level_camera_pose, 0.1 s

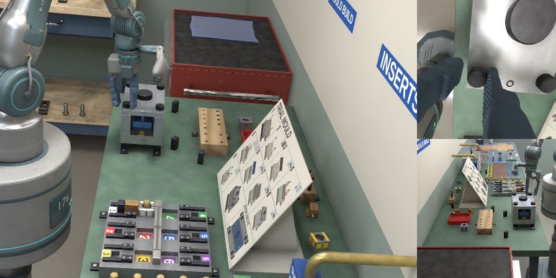R -146 813 1655, 8 100 -1, 99 -8 -10, 32. Base. Camera 967, 5 48 88, 99 -11 0
R464703664508600499599492490032 B500500500

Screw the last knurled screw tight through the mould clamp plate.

R463704664507600499599492489038
